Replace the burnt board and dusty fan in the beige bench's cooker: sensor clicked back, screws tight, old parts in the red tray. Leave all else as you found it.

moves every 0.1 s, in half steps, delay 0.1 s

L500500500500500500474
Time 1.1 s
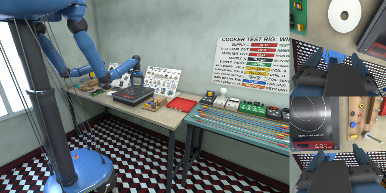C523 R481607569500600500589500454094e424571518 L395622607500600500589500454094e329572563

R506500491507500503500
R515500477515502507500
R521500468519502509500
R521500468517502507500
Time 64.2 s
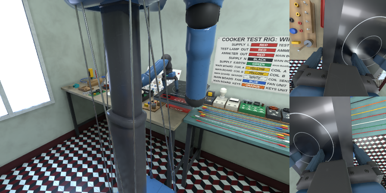C523 R592601497494598518580515442094e562574421 L553601527520598499577483439094e483574481

B498440499
B498441500
B498442500
B498444499
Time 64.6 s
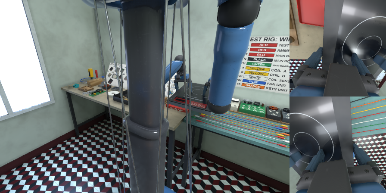C523 R613601480494598518580515442094e583574404 L574601510520598499577483439094e504574464

B498446499
B498449499
B498451499
B498455500
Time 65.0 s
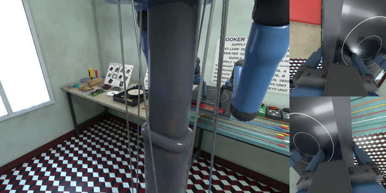C523 R632601465495598518580515442094e602574389 L593601495520598499577483438094e523574448

B498458500
B499461499
B499465499
B499470500
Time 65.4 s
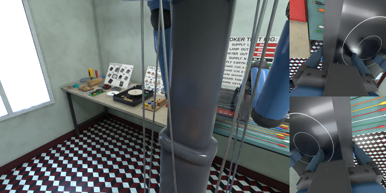C523 R646601453495598518580515441094e616574376 L607601483520598499577483438094e538574436

B499474500
B499478500
B499483500
B500487499
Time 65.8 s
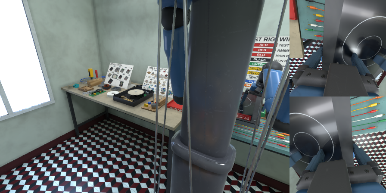C523 R655601446494598518580515441094e626574369 L616601476520598499577484438094e547574429

B500492499
B500497500
hold
hold
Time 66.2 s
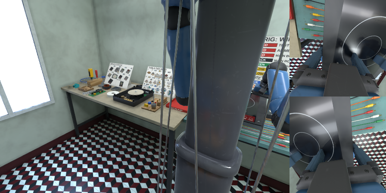C523 R657601444494598518580515441094e629574366 L618601474520598499577484438094e550574426

hold
hold
hold
hold
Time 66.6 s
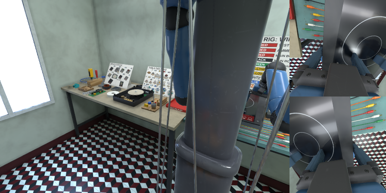C523 R657601444495598518580515441094e629574366 L618601474520598499577483438094e550574426

hold
hold
hold
R489506525502498506500 L526508496496500498500
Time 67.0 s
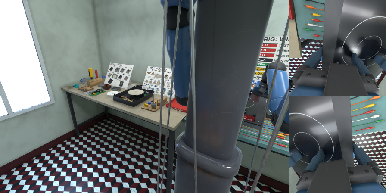C523 R657601444495598518580515441094e629574366 L618601474520598499577483438094e550574426

R501524539500496507500 L539524509493500500500
R513542555497496510500 L551544522490500503500
R522556565495496511500 L559558534490500503500
R526564570495496511500 L563566539490500503500
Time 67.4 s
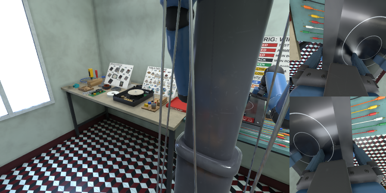C523 R662609450491599513579515441094e632573372 L623609480516598494578483440094e555573431

R527568572499496508500 L564570540491500501500
R526566570502496506500 L563568539
R524560567 L561562537498500497500
R517554557505498504500 L554556527
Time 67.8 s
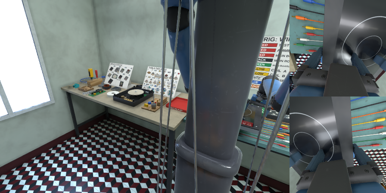C523 R672627463487599508580515441094e640566385 L633627492513599489579483441094e565566442

R507548547 L545550517
R495536534 L534538503
R488520524 L524522492
R481504518 L519506486
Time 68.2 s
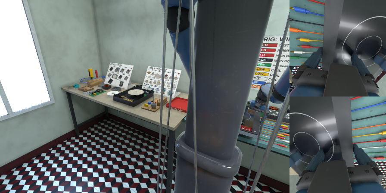C523 R677639469487599508580515441094e647557396 L637638498513599489579483442094e574558450

hold
hold
R482490516 L519492486
hold
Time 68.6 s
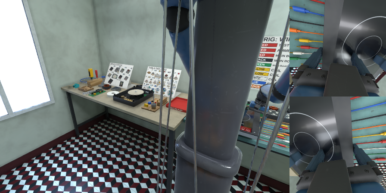C523 R676640469487599509580515442094e647557397 L637639498513599490579484442094e575557451

hold
hold
hold
R480504517 L518506484
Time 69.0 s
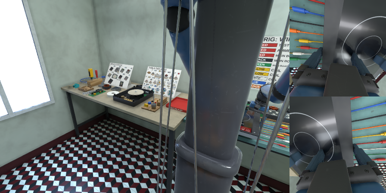C523 R677640469487599509580515442094e647557397 L637640498513599490579483441094e575557451

R480520517 L517522485
R478522518 L518524487
R481516518 L519518489
R480510517 L519514486
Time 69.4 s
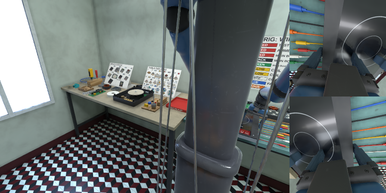C523 R676645469487599509580515442094e648554399 L637645498513599490579484442094e577555453

R480504517 L518508484
R480496517
hold
R482490516 L519492486
